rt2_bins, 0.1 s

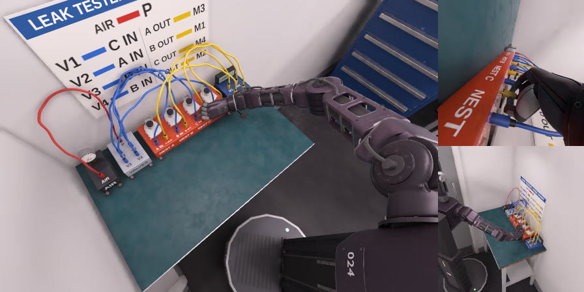R 489 -485 864, 82 -31 -48, 43 89 16, 0, tips 13 30 89, 16 48 90, 6 37 53, -8 34 48, -17 31 47. Base. Camera 353 -13 1525, 5 -45 -89, -98 -19 4

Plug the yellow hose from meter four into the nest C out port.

0 128 128 126 129 122 128 255 128 128 128 128 128 128 128 128 128 128 128 128 128 128 128 128 128 128
